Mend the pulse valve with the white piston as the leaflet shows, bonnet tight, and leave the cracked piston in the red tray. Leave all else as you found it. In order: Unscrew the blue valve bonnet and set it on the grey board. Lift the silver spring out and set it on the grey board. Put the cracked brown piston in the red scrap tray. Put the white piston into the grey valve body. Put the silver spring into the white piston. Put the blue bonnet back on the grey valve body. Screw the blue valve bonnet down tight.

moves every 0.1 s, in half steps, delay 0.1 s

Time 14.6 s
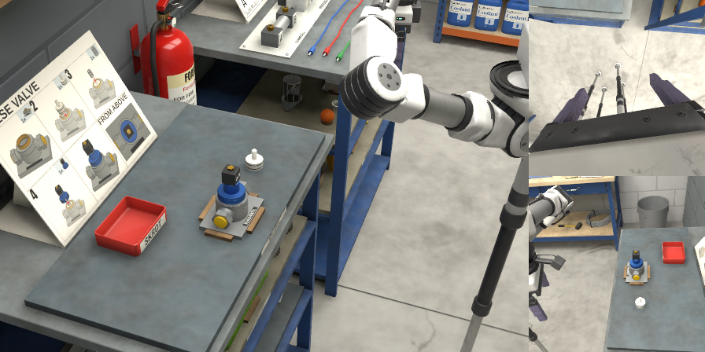C538 R571711625500600500508500600110e547680541

hold
B504501500
B515505500
B530509500
B543513500
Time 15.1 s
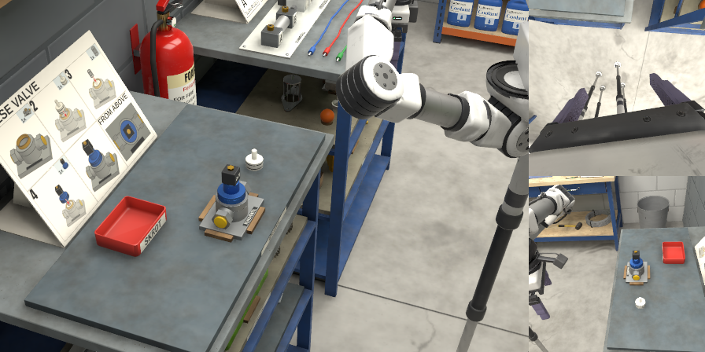C538 R565711623499600500508500600110e541680540

B551516500
B555517499
B553516499
B547514500
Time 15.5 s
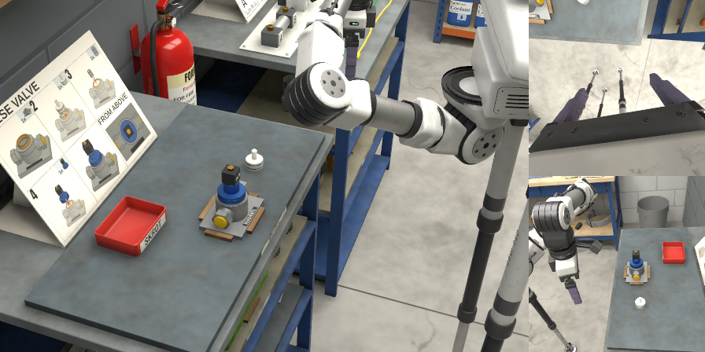C538 R541712618500600500508500600110e517680535

B536511500
B522507500
hold
hold
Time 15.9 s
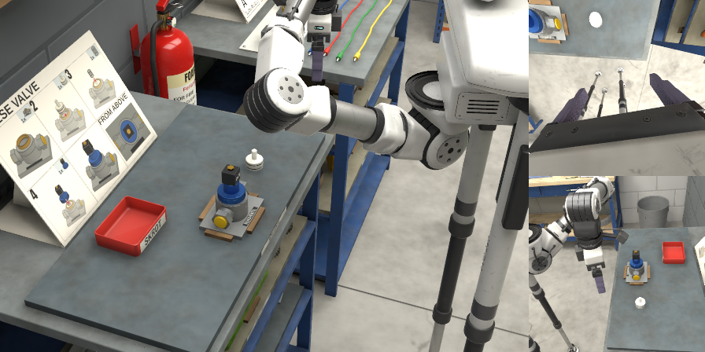C538 R529712615500600500508500600110e506680532

hold
hold
hold
hold
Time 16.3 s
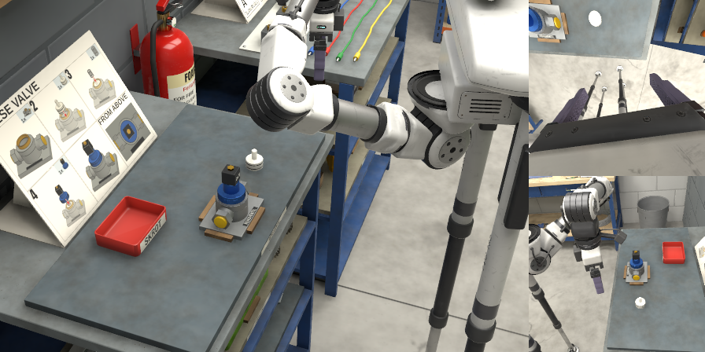C538 R530712615500600500508500600110e506680532

hold
R482502480500528500464
R460506457500560500500e491550465
R448508443500582500500e500550447
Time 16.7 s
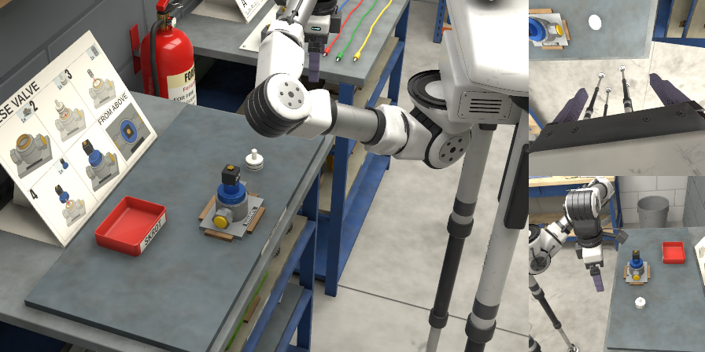C538 R526712611500600500529500596110e505685529

R446508436500594500500e510544439
R444508436500598500500e526524432
R443508438500600502500e534512433
R447508440500598502500e539504436
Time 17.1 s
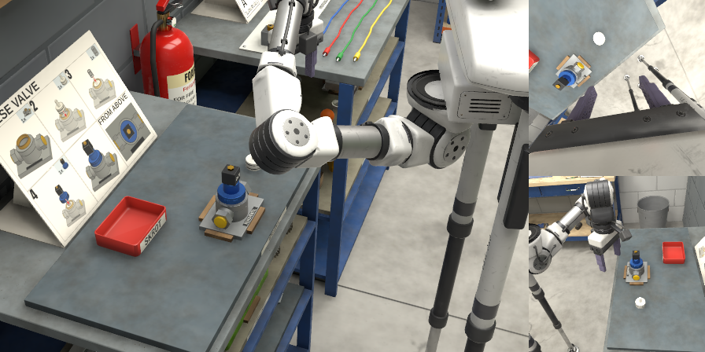C538 R514714597500600500586500552074e510692514

R448508443500596502500e537504446
R448506443500596502500e541498447
R450506445500596500500e540494455
R450508443500596500500e527512465
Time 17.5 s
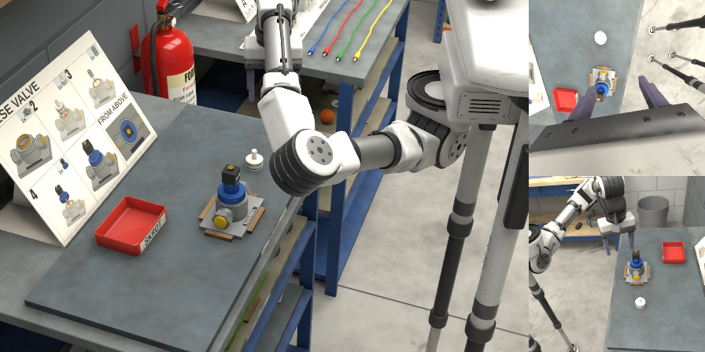C538 R503715585501600500598500482074e518693503

R448508443500596502500e523518468
R448510443500596502500e529506469
R448514443500596502500e531504469
R448520443500596502500e528508473
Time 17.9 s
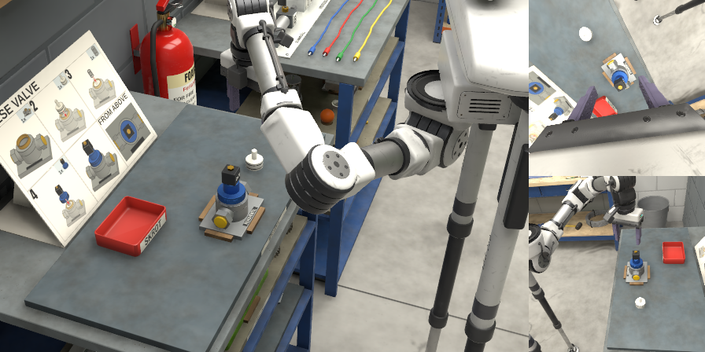C538 R491718572500600500562500422074e524695496

R453536448500596500500e537494471
R462550458500592500500e546470473
R476550475500564502500e538468481
R491544492500534502500e516494489
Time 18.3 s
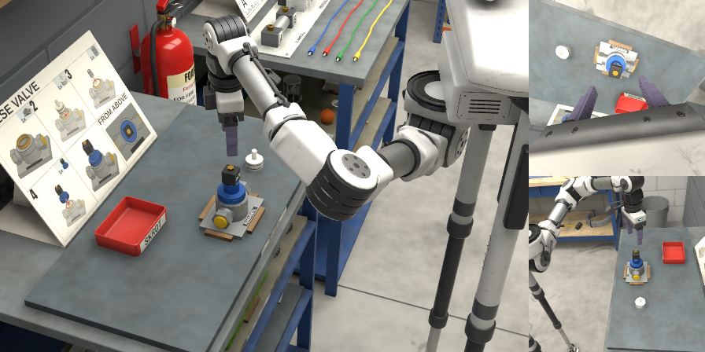C538 R483727563501600500505500400074e532692490

R500536500e504514493
R500528500e501514494
R500514500
hold
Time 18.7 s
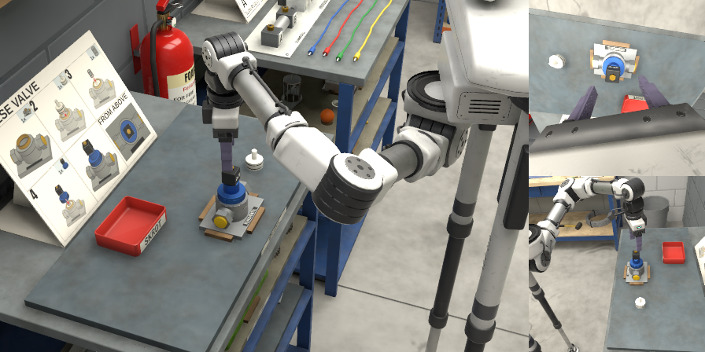C538 R483733563500600500499500400074e533694489

hold
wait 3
R502520509500502500500
R505540515500504500500
R504562511500506500500e495530493
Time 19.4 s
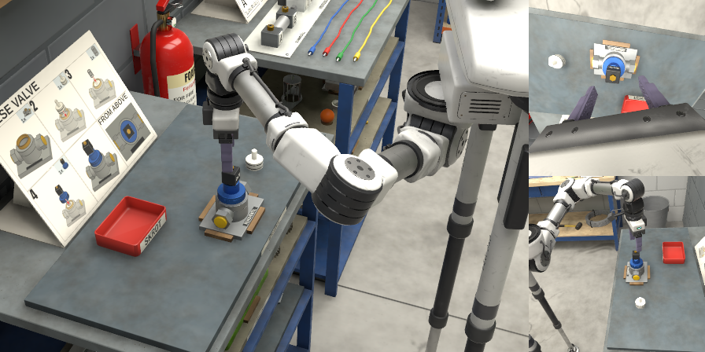C538 R483736564500600500498500400074e532696490

R501574504500508500500e498534491
R502570500500506500500e500536490
R500558500e499530494
R500542500
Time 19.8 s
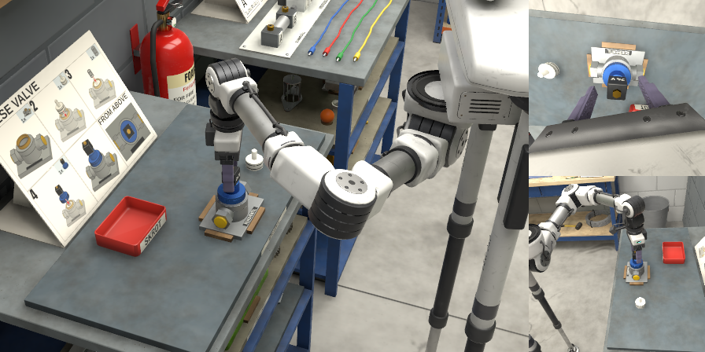C538 R484752565500600500494500400074e531703488

R500530500
R500526500
R500524500
R500514500
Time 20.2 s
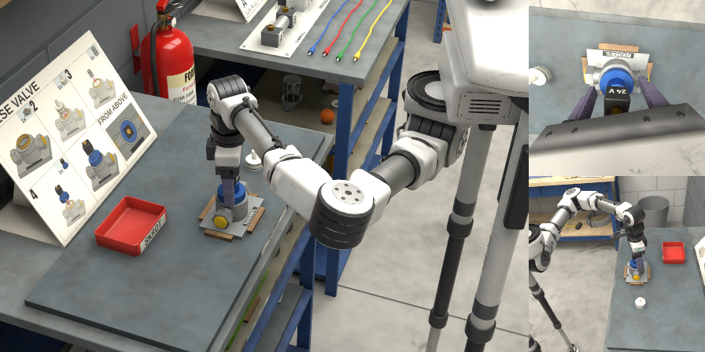C538 R484758565500600500494500400074e531707488

hold
hold
R500498500500500500471
hold
R500500500
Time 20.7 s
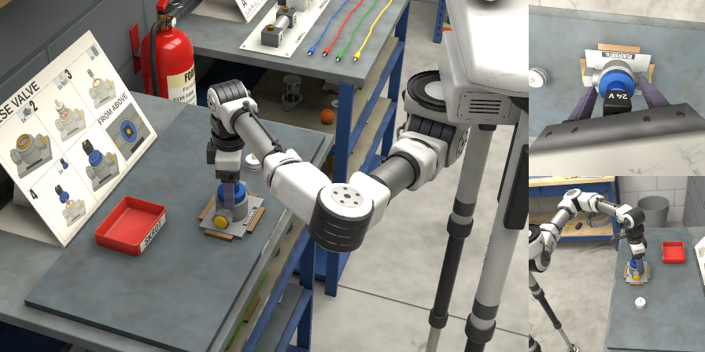C538 R484759565500600500494500400074e531707488

hold
hold
hold
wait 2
R500500500500456500500e502488500
